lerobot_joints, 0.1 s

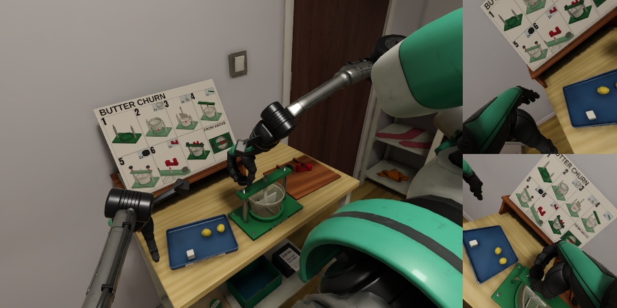R joints 123 16 -105 107 -108 71 -93, 470 77 176, 0 0 -100, 99 16 0, 24, tips 16 25 124, 24 64 125, 6 64 125, -10 42 56, -22 42 51. L joints 41 87 -33 119 67 -60 36, 491 358 124, 0 0 -100, -100 -1 0, 96, tips 15 12 123, 21 -106 124, 4 -106 125, -13 -107 122, -28 -104 102. Torso joints 229. Base. Camera 16 407 601, 71 -47 -52, -59 -80 -8
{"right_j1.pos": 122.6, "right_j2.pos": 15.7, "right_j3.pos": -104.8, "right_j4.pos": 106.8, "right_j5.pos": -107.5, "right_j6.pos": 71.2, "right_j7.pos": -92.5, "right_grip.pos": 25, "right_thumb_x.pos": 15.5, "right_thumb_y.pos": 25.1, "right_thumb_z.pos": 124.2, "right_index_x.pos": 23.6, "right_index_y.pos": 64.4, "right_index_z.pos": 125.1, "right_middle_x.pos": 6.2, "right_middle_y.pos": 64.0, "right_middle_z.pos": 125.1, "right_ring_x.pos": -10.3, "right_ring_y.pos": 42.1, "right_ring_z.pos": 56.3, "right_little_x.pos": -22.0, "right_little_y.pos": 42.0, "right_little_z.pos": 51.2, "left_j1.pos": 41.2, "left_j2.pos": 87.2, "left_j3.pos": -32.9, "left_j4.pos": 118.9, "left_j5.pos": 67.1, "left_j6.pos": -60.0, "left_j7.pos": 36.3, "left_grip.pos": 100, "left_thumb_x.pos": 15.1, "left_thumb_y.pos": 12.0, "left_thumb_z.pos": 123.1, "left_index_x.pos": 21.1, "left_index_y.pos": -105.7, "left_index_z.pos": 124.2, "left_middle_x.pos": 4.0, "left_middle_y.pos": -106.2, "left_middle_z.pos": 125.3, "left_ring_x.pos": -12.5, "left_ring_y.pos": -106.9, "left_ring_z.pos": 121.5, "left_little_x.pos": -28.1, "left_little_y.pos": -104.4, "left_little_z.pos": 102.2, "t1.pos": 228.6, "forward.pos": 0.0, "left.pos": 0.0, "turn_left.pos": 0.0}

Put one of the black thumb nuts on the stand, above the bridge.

{"right_j1.pos": 121.8, "right_j2.pos": 15.2, "right_j3.pos": -105.5, "right_j4.pos": 107.1, "right_j5.pos": -108.8, "right_j6.pos": 70.7, "right_j7.pos": -91.3, "right_grip.pos": 10, "right_thumb_x.pos": 15.9, "right_thumb_y.pos": 39.9, "right_thumb_z.pos": 120.4, "right_index_x.pos": 22.6, "right_index_y.pos": 57.7, "right_index_z.pos": 123.2, "right_middle_x.pos": 5.9, "right_middle_y.pos": 55.3, "right_middle_z.pos": 121.5, "right_ring_x.pos": -10.6, "right_ring_y.pos": 42.2, "right_ring_z.pos": 56.4, "right_little_x.pos": -21.6, "right_little_y.pos": 42.0, "right_little_z.pos": 51.1, "left_j1.pos": 41.2, "left_j2.pos": 87.3, "left_j3.pos": -32.9, "left_j4.pos": 118.9, "left_j5.pos": 67.2, "left_j6.pos": -59.9, "left_j7.pos": 36.3, "left_grip.pos": 100, "left_thumb_x.pos": 15.1, "left_thumb_y.pos": 12.0, "left_thumb_z.pos": 123.1, "left_index_x.pos": 21.1, "left_index_y.pos": -105.7, "left_index_z.pos": 124.2, "left_middle_x.pos": 4.0, "left_middle_y.pos": -106.2, "left_middle_z.pos": 125.3, "left_ring_x.pos": -12.5, "left_ring_y.pos": -106.9, "left_ring_z.pos": 121.5, "left_little_x.pos": -28.1, "left_little_y.pos": -104.4, "left_little_z.pos": 102.2, "t1.pos": 228.6, "forward.pos": 0.1, "left.pos": -0.1, "turn_left.pos": 0.0}
